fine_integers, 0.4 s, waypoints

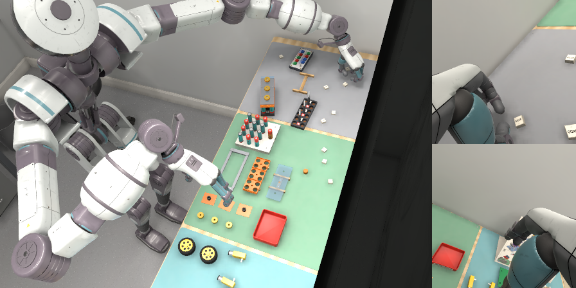R 628 -121 409, 0 0 -100, 100 0 0, 119, tips 21 -14 152, 30 130 154, 6 130 155. L 719 794 33, 0 -1 -100, -97 25 0, 6, tips 24 -39 133, 27 -77 135, 9 -54 93. Base. Camera 1128 -562 1558, -40 42 -82, 83 54 -14
62829,-12077,40858,22182,22196,20,11900,2126,-1356,15191,2996,12960,15360,573,13029,15451,71852,79391,3350,19150,-24825,28,611,2396,-3915,13345,2659,-7708,13500,887,-5424,9310,0,0,0

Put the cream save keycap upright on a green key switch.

62842,-12076,40834,22184,22198,17,11900,2124,-1353,15192,2996,12954,15362,572,13023,15453,71225,77591,404,19086,-24973,64,595,2392,-3926,13344,2725,-7691,13500,888,-5428,9326,9,5,-1
